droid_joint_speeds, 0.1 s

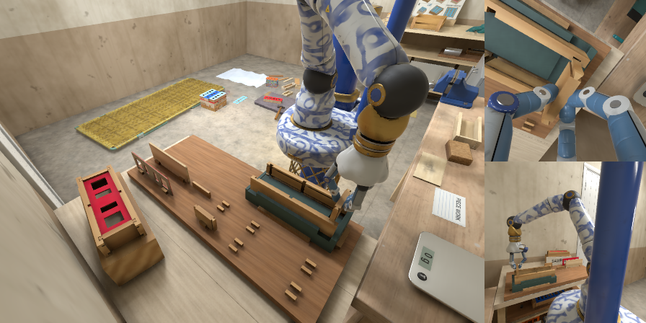R joints 0 32 49 98 -27 64 -33, 436 266 152, -1 -2 -100, 0 100 -2, 5, tips 0 -16 146, 5 6 143, -5 6 144. Torso joints 533. Base. Camera 824 308 544, -57 -50 -65, -65 76 -1

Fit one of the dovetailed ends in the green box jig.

[-0.02, 0.06, -0.04, 0.01, -0.05, -0.06, 0.01, 0.88, 0.000, 0.000, 0.000, 0.000, 0.000, 0.000, 0.000, 0.000, 0.000, 0.000, 0.000, 0.000, 0.00]
